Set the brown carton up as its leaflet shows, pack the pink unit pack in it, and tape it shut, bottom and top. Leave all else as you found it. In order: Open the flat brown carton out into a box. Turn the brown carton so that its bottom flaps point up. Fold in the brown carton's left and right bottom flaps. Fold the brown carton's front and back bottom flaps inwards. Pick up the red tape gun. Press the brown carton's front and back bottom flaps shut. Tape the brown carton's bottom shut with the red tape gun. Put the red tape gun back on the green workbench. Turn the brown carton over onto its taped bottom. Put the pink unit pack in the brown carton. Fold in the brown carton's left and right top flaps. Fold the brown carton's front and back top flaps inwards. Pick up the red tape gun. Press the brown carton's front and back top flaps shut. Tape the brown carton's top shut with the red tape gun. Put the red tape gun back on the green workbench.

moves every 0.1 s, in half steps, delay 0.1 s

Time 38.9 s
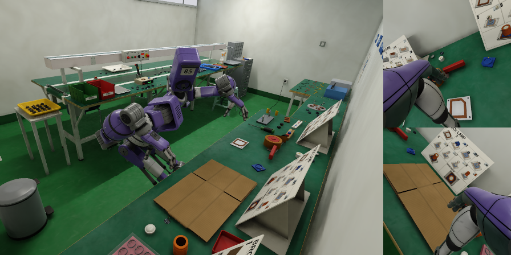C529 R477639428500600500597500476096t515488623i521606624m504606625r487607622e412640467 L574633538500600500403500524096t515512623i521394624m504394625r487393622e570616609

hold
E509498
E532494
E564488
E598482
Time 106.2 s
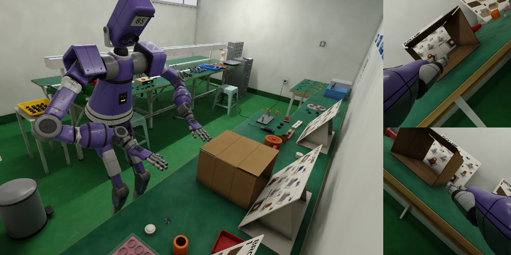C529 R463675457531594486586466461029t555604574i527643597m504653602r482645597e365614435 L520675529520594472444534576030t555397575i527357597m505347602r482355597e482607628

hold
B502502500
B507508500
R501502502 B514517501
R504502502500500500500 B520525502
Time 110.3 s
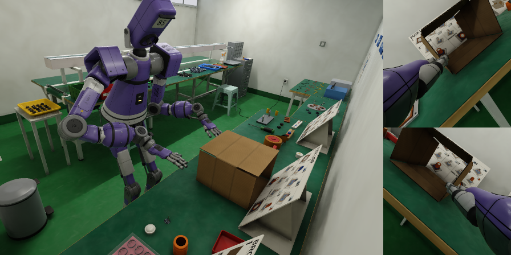C529 R485675462531594486586466462029t555604574i527643597m504653602r482645597e388614439 L543675534521594472444535575030t555397575i527357597m505347602r482355597e451646587

hold
Re486514514
Re471532534
Re463540546
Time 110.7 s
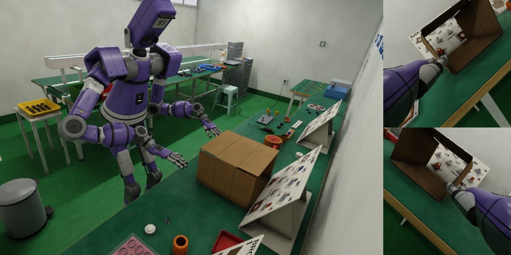C529 R485675462531594486586466462029t555604574i527643597m504653602r482645597e387615440 L543674534521594472444534575030t555397575i527357597m505347602r482355597e451646587

R500500500e464542551
Re466542557
Re470542561
Re474542566
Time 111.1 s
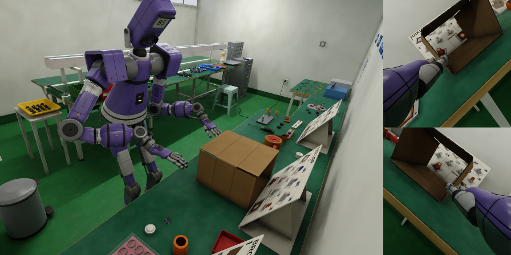C529 R485675462531594486586466462029t555604574i527643597m504653602r482645597e380624450 L543674534521594472444535575030t555397575i527357597m505347602r482355597e451646587

Re478542570
Re482542575
Re487540581
Re492538587
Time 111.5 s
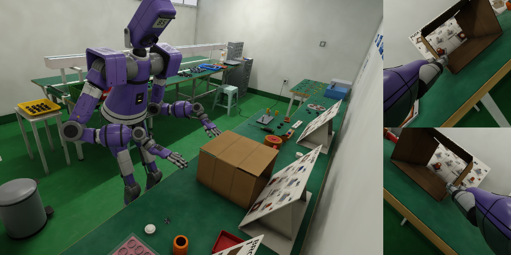C529 R485675462531594486586466462029t555604574i527643597m504653602r482645597e375633465 L543675534521594472444534575030t555397575i527357597m505347602r482355597e451646587

Re500534591
Re506532589
Re513530593
Re519524588
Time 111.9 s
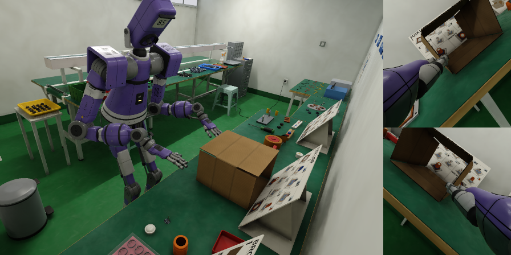C529 R485675462531594486586466462029t555604574i527643597m504653602r482645597e374640483 L543675534521594473444534575030t555397575i527357597m505347602r482355597e451646587

Re516514562
R500500500
hold
hold
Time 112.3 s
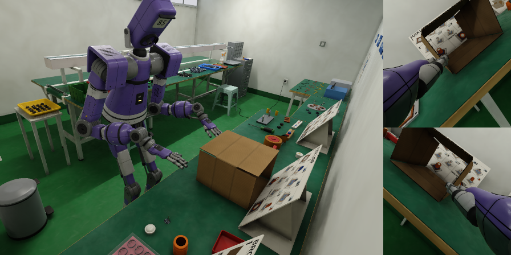C529 R485675462531594486586466462029t555604574i527643597m504653602r482645597e377643495 L543674534521594472444534575030t555397575i527357597m505347602r482355597e451646587

hold
R503492503513502494500 L499494498492498512500e514500514
R504486505528504487500 L497486497482496525500e529500528
R504484505534504485500 L499484496479496531500e534498534
R504486505534504485500 L499484496479496531500e534496534
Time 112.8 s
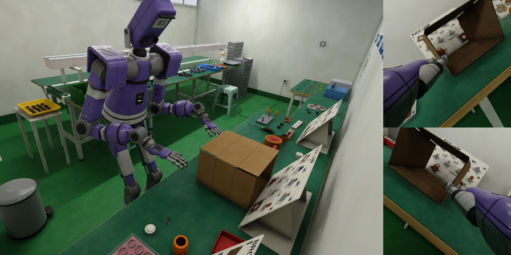C529 R486673463535593495584466457029t555604574i527643597m504653602r482645597e376643494 L542673534513593467440534572030t555397575i527357597m505347602r482355597e454646590

R504486505535504486500 L499484496477496532500e532494536
R504486505535504486500 L497486497477496532500e529492535
R505484503536504483500 L497486497477496532500e527492535
R504486505536504483500 L496486495479496531500e524492529
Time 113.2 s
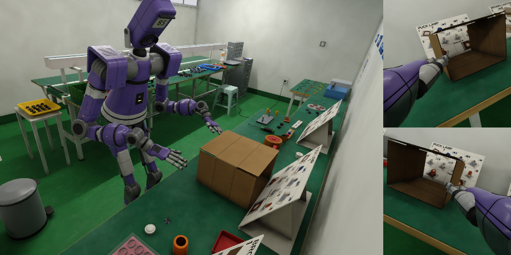C529 R487670465545588517579470446029t555604574i527643597m504653602r482645597e374641490 L541670532493588452430530565030t555397575i527357597m505347602r482355597e461645597

R504486505536506483500 L496488495479496531500e520496517
R505486506534506485500 L498486494477496532500
R504490507534504485500 L496488495479496531500
R505488506536504483500 L496486495479496531500e509498505
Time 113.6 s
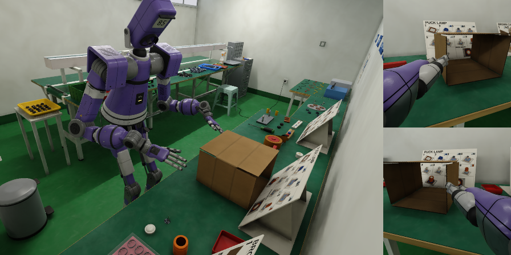C529 R488667466555575536574476437029t555604574i527643597m504653602r482645597e373640487 L540666531476576439423523559030t555397575i527357597m505347602r482355597e465644601

R505488506534504485500 L496488495479494531500e510494515
R504486507534504485500 L496490495477494532500e508496509
R505488509534504485500 L496490495479496531500
R504490507535504486500 L495488494479496531500
